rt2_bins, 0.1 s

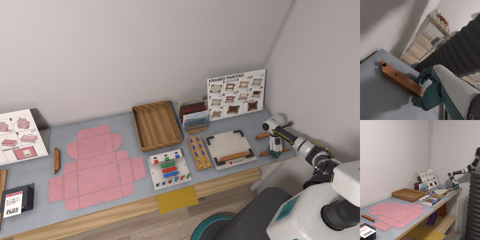R 199 -529 23, 5 -3 -100, -83 56 -6, 40, tips 15 19 124, 24 74 126, 6 74 125, -10 40 66, -22 39 59. Base. Camera 239 412 1292, 35 -46 -82, -74 -67 6

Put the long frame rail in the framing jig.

0 128 128 128 128 128 128 148 128 128 128 128 128 128 128 128 128 128 128 128 128 128 128 128 128 128
